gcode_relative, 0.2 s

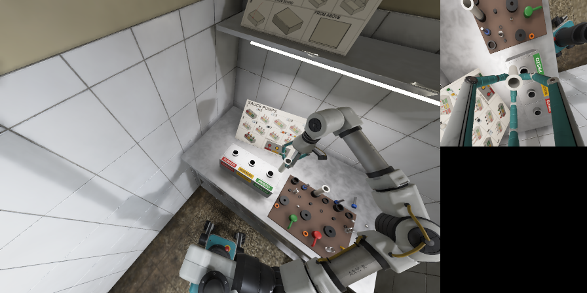R 548 -202 273, -1 2 -100, -37 93 2, 25, tips 0 -19 199, 16 10 199, -17 10 199. Base. Camera 136 13 931, 51 17 -85, 31 -95 -1

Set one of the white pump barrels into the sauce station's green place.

G91 G1 X-10.6 Y23.6 Z-2.1 A0.2 B0.6 C0.0 S10.3
